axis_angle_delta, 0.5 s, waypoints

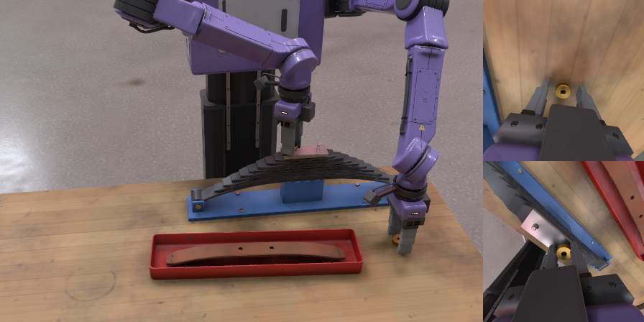R 371 29 163, 1 1 -100, 78 -63 0, 27. L 561 233 16, -1 0 -100, 100 -5 -1, 54. Base. Camera 1516 -308 894, -82 16 -55, 19 98 0

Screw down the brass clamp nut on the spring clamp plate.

right position: -0.2 -0.3 0.0; rotation: -0.01 0.01 -1.00 73.4; gripper: 0.0
left position: 0.0 -0.1 0.1; rotation: 0.99 -0.11 0.08 0.1
base: 0.0 0.0 0.0
